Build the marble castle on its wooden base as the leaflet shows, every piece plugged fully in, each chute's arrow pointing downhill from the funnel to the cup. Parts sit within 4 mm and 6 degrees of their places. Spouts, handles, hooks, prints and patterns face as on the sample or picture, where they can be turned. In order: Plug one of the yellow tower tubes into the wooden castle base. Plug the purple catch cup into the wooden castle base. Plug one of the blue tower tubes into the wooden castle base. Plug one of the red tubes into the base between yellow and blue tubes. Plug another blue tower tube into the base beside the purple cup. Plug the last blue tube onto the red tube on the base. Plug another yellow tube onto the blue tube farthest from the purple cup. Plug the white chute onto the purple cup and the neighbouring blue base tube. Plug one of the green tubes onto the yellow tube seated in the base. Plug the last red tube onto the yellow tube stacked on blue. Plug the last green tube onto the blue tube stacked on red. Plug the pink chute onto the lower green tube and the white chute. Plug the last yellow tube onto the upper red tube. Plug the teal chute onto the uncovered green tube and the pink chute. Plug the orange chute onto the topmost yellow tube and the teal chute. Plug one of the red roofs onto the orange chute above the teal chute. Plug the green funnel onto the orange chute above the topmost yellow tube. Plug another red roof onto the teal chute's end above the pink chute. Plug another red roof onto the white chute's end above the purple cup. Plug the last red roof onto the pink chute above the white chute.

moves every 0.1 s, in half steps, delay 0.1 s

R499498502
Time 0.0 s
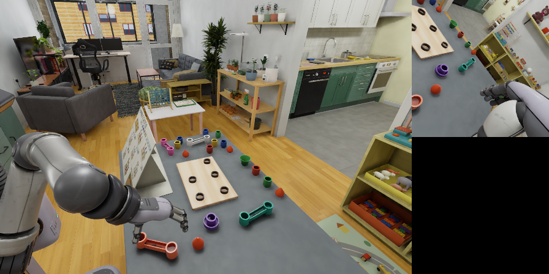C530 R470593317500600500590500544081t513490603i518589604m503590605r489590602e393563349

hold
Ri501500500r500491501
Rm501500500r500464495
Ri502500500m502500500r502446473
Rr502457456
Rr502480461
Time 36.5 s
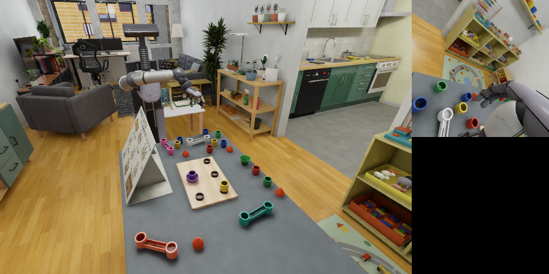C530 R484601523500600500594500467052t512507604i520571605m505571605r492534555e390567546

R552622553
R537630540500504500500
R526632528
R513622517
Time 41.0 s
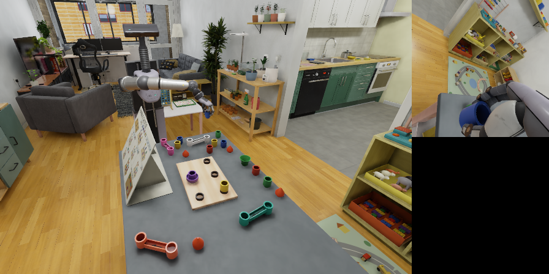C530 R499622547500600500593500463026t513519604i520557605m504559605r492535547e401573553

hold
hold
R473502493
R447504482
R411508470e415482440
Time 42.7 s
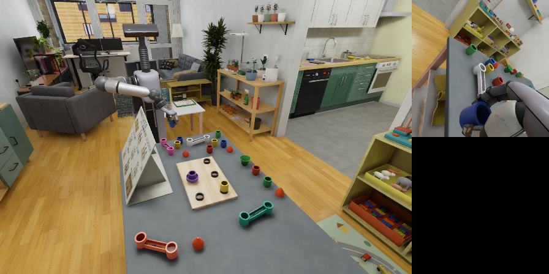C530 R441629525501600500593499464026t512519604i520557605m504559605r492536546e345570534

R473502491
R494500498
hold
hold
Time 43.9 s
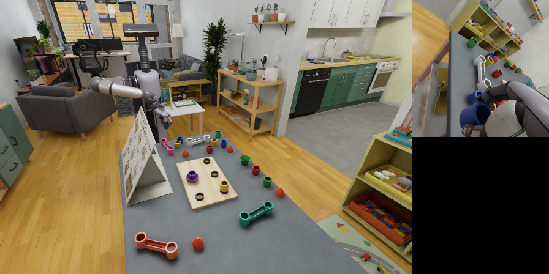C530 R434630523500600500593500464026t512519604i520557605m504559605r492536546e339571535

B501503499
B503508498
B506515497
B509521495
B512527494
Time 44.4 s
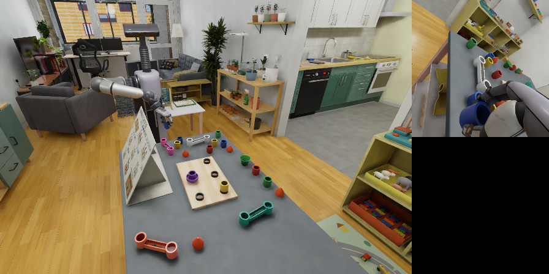C530 R436629523500600500593500464026t512519604i520557605m504559605r492536546e341571536

B514533493
B516539491
B519544490
B521548489
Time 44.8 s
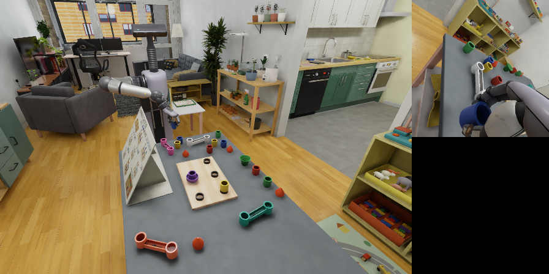C530 R448630523500600500592500462026t512519604i520557605m504559605r492536546e353571538

B523552488
B524556487
B526560486
B527564485
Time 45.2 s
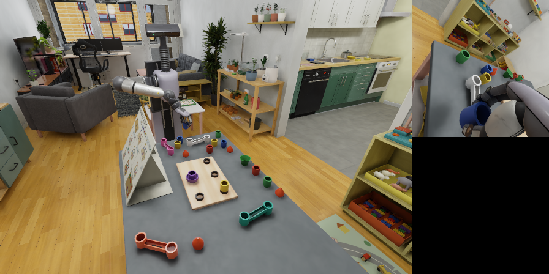C530 R467630523500600500591500459026t512519604i520557605m504559605r492536546e373571541

B529566485
B529568485
B530569484
B530571483
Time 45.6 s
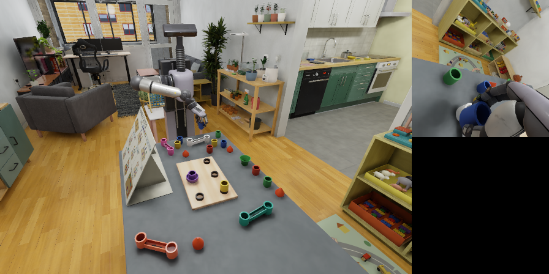C530 R492629522500600500589500455026t512519604i520557605m504559605r492536546e398571544

B531571484
B531571484
B531570484
B530568484
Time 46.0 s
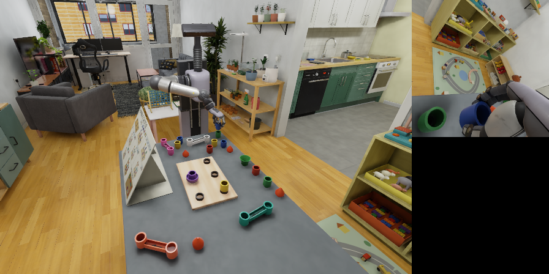C530 R518629519500600500587500451026t512519604i520557605m504559605r492536546e426571545

B529566485
B528564485
Rt503524493i498486496m501487496 B526562486
B525559487
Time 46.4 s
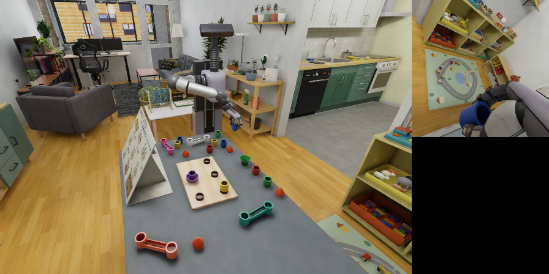C530 R543630515500600500585500447026t512519604i520557605m504559605r492536546e452571546

B523555488
B522550488
B519545489
B517540490
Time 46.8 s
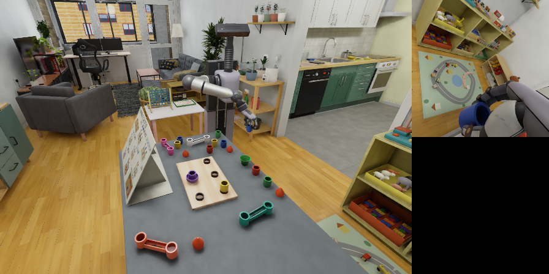C530 R563630512500600500583500444026t512518604i520557605m506558605r492536546e473571545

B515535492
B513529494
B510523495
B507517496
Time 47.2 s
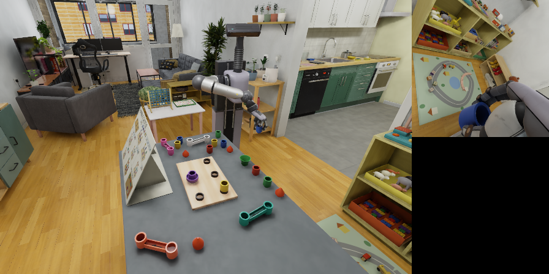C530 R576630509500600500581500442027t512518604i519556605m506558605r492536546e487571545

B504511497
R499498504 B502505498
B503504497
B508506492
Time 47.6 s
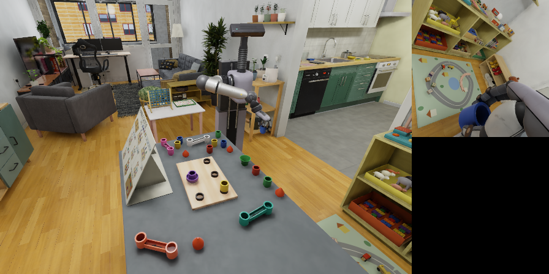C530 R581630508500600500581500441027t512518604i519556605m506558605r492536546e492571544

B515511485
B522516478
Rt504526492i498488496 B528522472
B534526465
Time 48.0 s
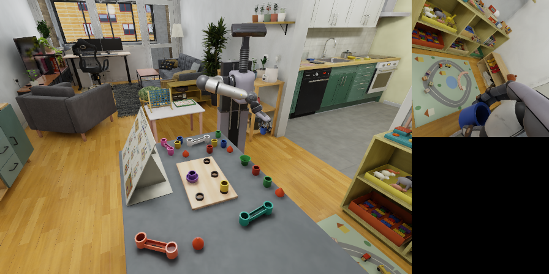C530 R581629503500600500578500438026t512518604i519556605m506558605r492536546e494571543

B540530459
B545532455
B549535451
B553538447
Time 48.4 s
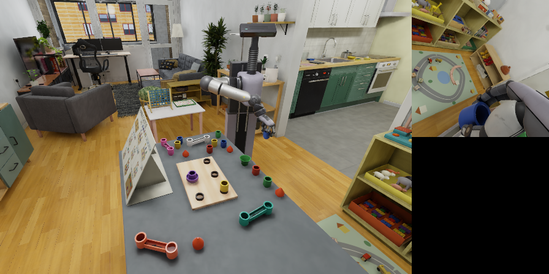C530 R581629488500600500571500430027t513518604i519557605m506558605r492536546e499571538

B556541443
B559542441
B561542439
B562543438
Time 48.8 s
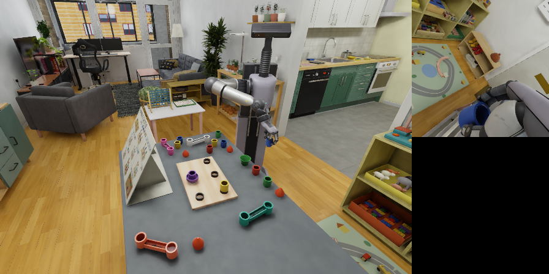C530 R578629464500600500557500418027t513518604i519557605m506558605r492536546e507571527

B561543438
B561543439
B559542441
B557541443
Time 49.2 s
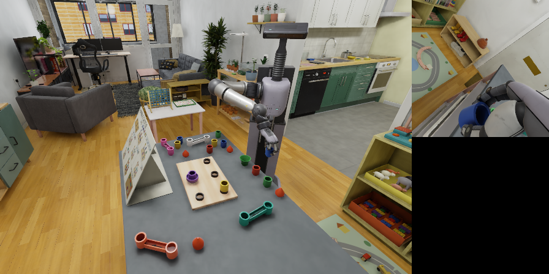C530 R572630445500600500544500410027t513518604i519557605m506558605r492536546e511571519

B554538446
B550536449
B545533454
B542531459
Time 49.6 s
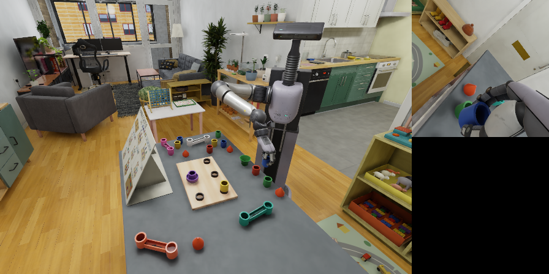C530 R562629426500600500529500404027t513518604i519557605m506558605r492536546e514571509

B538529462
B532525468
B524519476
B516511484
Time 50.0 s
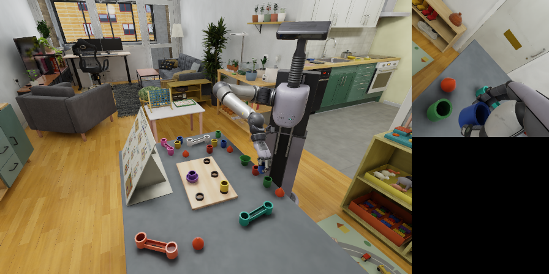C530 R555630412500600501518501402027t513518604i519557605m506558605r492536546e517571496

B508504491
hold
hold
hold
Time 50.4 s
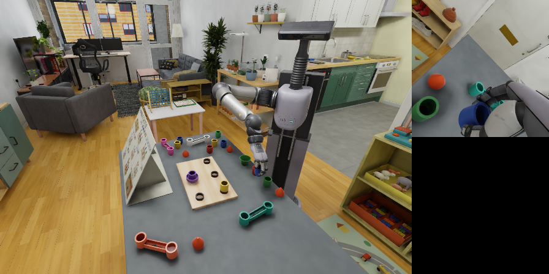C530 R552629411500600500515500401027t513518604i519557605m506558605r492536546e517571495

hold
hold
hold
hold
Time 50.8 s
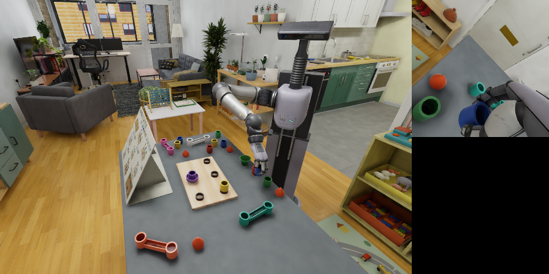C530 R552629411500600500515500401027t513518604i519557605m506558605r492536546e517571495

hold
R480504514t502525492i499488496m499488495
R455506533
R426510557
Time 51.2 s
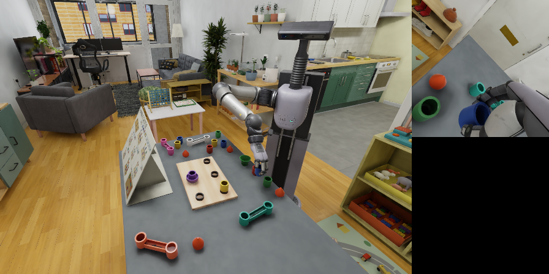C530 R551629412500600500515500401026t513518604i519557605m505558605r492536546e516571498

R406510574
R397512581e474534652
R393512586e484542653
R391514586
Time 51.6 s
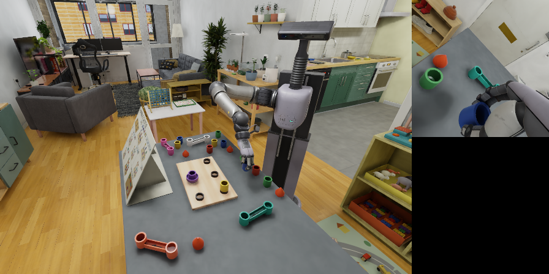C530 R538630422500600499515499401026t513518604i520557605m505558605r492536546e512573510

R390512588
R391512586502502501500
R390512588
R391514586
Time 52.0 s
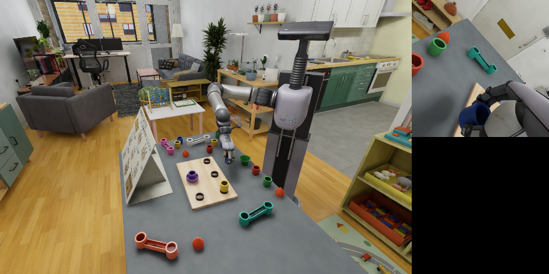C530 R520632437500600500515500401026t513518604i520557605m505558605r492536546e511579528

R394518584
R408524572
R426528557
R455524533
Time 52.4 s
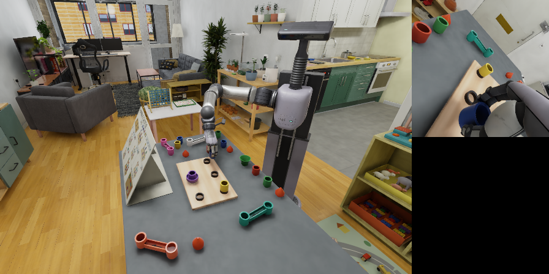C530 R502634451500600500514500401026t513518604i520557605m505558605r492536546e513583541

R476516515
hold
hold
hold
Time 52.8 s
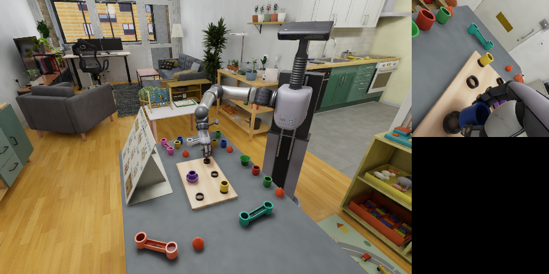C530 R496637455500600500515500401026t513518604i520557605m505558605r492536546e514585543

hold
hold
R500502494
R499506491
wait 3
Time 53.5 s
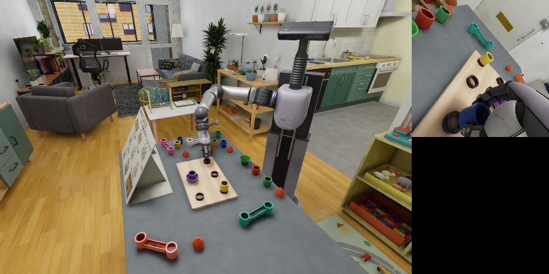C530 R496637455500600500515500401026t513518604i520557605m505558605r492536546e514585543

hold
R503508499
R504514499499500497500t501525492i499489497
R504518499
R505518497
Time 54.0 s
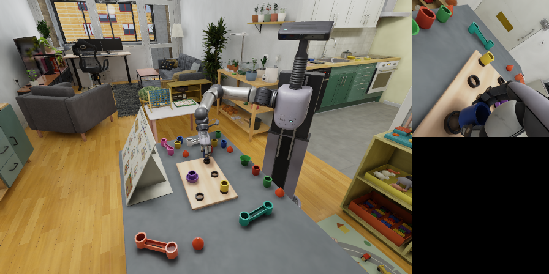C530 R496639455501600500515500401026t512518604i520557605m505558605r492536546e514585543

R503520497
R503526497
R501528498
R499528496
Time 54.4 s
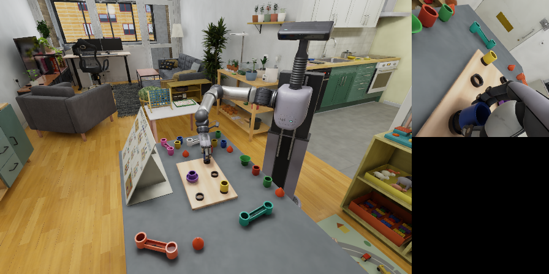C530 R497641455501600499515499401026t511518604i520557605m505558605r492536546e514585543

R499526496
R499526496
R499532496
R497532495
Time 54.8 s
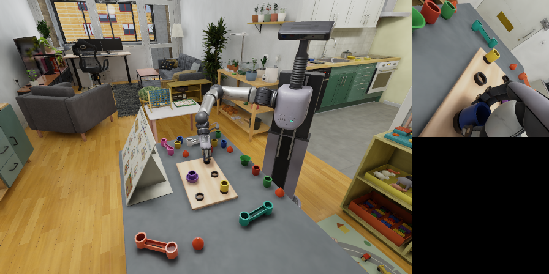C530 R497644456501600499515499401026t511518604i520556605m505558604r492536546e513586542

hold
hold
hold
R497516497t502520495i498493498m500492498
R499512497t501507499i499498500m500497500
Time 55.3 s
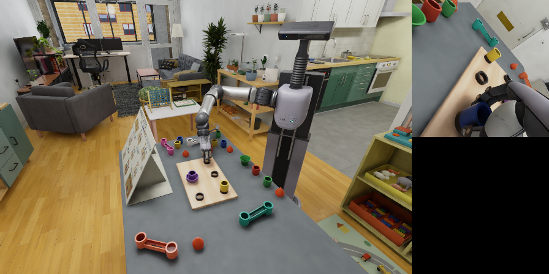C530 R497645455501600499514499401026t512517604i520555605m505557604r492536546e513586542

R499510497t500499500i500501500m500501500
R499506497t500498500i500502500m500502500
R499500497t499497500i500503500m500503500
R501488496t499497500i500504500m500504500
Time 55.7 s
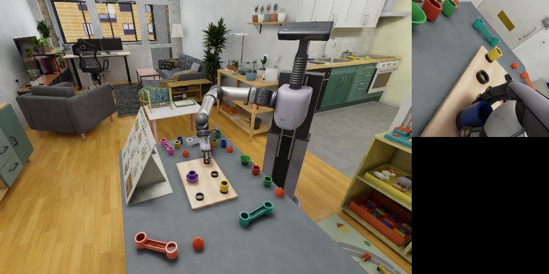C530 R497646455501600500515499401031t512515604i520558605m505559604r492536546e513586542

R508470494500498500500t500491500i500514500m500512501r500499504
R521454488500496500500i500512500m500510501r500498506
R553452475500490500500t501495500r500498507
R586462464502482501500m500503500
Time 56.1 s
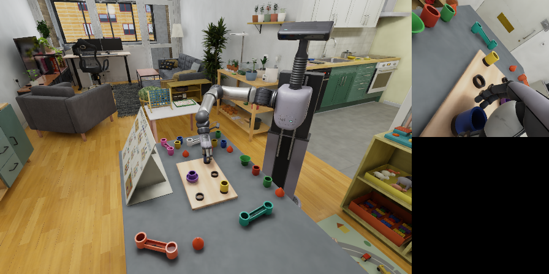C530 R500640454501600499517499401051t512507605i520571605m505570605r492534552e514585543

R611476453502478501500r500500503
R622490450502474501500
R625498449500474500500
R625502449500474500500r500500501e495500484
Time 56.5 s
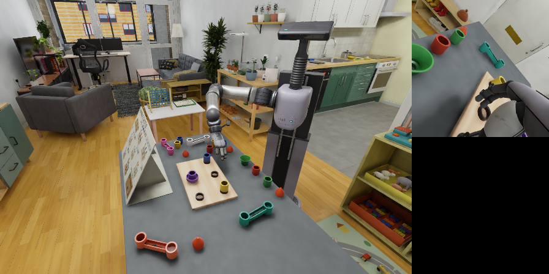C530 R519637448500600500530500405052t513507605i520571605m505572605r492534555e512582537

R625504449500474500500
R625506447500474500500
R625510447500474500500
R622512450500474500500
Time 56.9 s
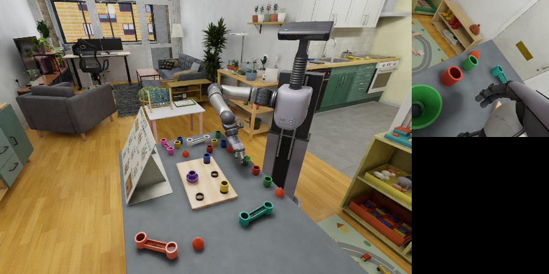C530 R536637441500600500542500409052t513507605i520571605m505572605r492534556e511580529

R605520457500478500500e497496459
R583524467500484500500
R552522477500490500500
R525514487
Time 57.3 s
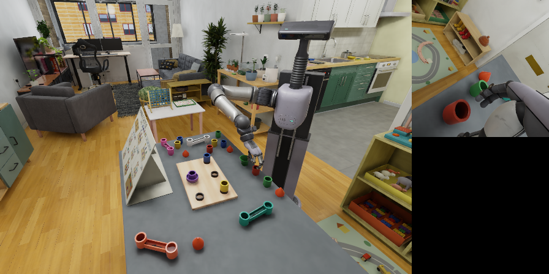C530 R553639435500600500552500415052t513507605i520571605m505572605r492534556e511578515

hold
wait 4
R497504497
hold
hold
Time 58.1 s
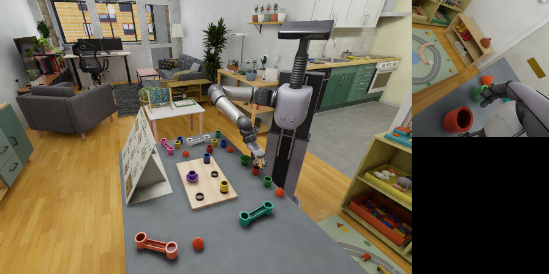C530 R555640435500600500553500415052t513507605i520571605m505572605r492534556e511578513

R499504496
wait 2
R503516499t500505500i500494500m500495500
R504530499
R506542502503500499500t500505500i500494500m500495500
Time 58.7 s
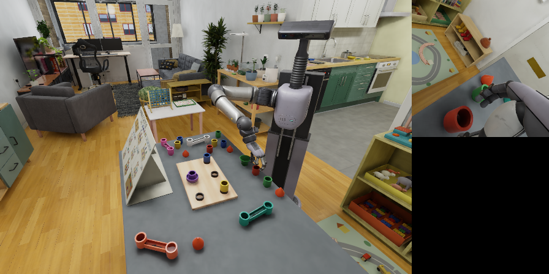C530 R555640435500600500553500415050t513507605i520570605m505571605r492534556e511578513

R503548499t500504500i500495500m500495500
R501542498t500504500i500495500m500495500
R501534496t500504500i500496500m500495500
R501522498t500504500i500496500m500495500
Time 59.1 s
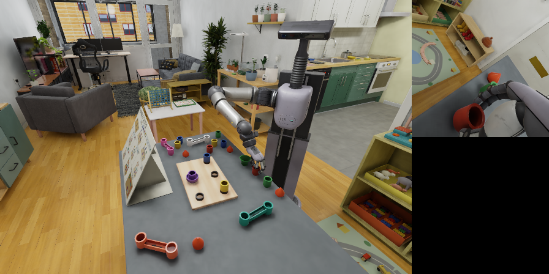C530 R556648435500600501553500415036t513514605i520562605m505563605r492534556e511580511

Rt500504500i500496500m500495500
Rt500504500i500496500m500495500
Rt500501500i499500500m500499500
Rt501511498i499497499m500496498r500500499
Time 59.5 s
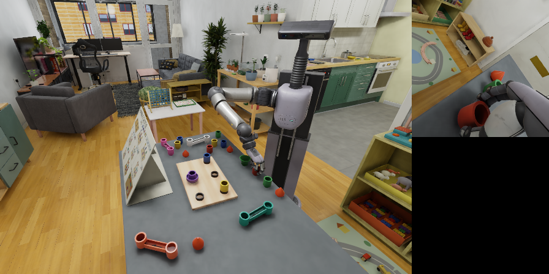C530 R556649436500600500553500415030t513515605i520559605m505558606r492534556e511580511

Rt502521495i499492498m500492497r500500497
R493494496t502526492i499488497m500489496
R481474494500502500500
R454458491500506500500t502525492i498486496m499487495r500500498
